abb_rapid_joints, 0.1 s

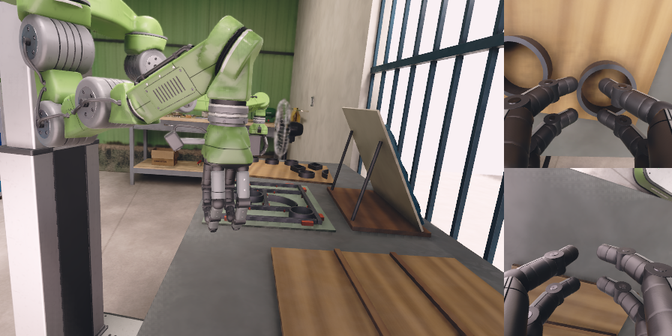R joints 23 7 89 17 117 151 -24, 522 -382 126, 0 0 -100, -47 88 0, 17, tips 18 -16 147, 18 17 147, -18 16 146, -18 -16 146. L joints 58 54 22 23 44 -124 -4, 404 719 53, 0 -2 -100, -98 -19 0, 19, tips 18 18 147, 18 -18 147, -18 -18 147, -18 18 146. Torso joints 673. Base. Camera 639 -847 314, -16 97 -21, 98 17 7
T_ROB_R: MoveAbsJ [23.0,7.5,89.3,17.2,117.2,151.3,-23.7], vmax, fine, tool0;
T_ROB_R: g_MoveTo 17.0;
T_ROB_R: Set_thumb [18.4,-16.4,146.6];
T_ROB_R: Set_index [18.4,16.6,146.8];
T_ROB_R: Set_middle [-18.4,16.5,146.4];
T_ROB_R: Set_ring [-18.4,-16.4,146.5];
T_ROB_L: MoveAbsJ [58.4,53.9,22.2,22.9,43.6,-123.9,-4.3], vmax, fine, tool0;
T_ROB_L: g_MoveTo 19.2;
T_ROB_L: Set_thumb [17.9,17.5,147.0];
T_ROB_L: Set_index [18.4,-17.7,146.7];
T_ROB_L: Set_middle [-18.4,-17.9,146.7];
T_ROB_L: Set_ring [-18.4,17.9,146.4];
Set_torso [672.6];
Set_base [0.0,0.0,0.0];

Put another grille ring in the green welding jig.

T_ROB_R: Set_thumb [18.4,-16.5,146.6];
T_ROB_R: Set_index [18.4,16.9,147.1];
T_ROB_R: Set_middle [-18.4,16.1,146.6];
T_ROB_R: Set_ring [-18.4,-16.7,146.5];
T_ROB_L: MoveAbsJ [58.2,53.4,22.3,23.5,43.1,-123.3,-4.5], vmax, fine, tool0;
T_ROB_L: g_MoveTo 19.6;
T_ROB_L: Set_thumb [17.9,17.7,147.0];
T_ROB_L: Set_index [18.4,-18.4,146.6];
T_ROB_L: Set_middle [-18.4,-18.3,147.0];
T_ROB_L: Set_ring [-18.4,17.4,146.5];
Set_base [0.0,0.1,0.0];
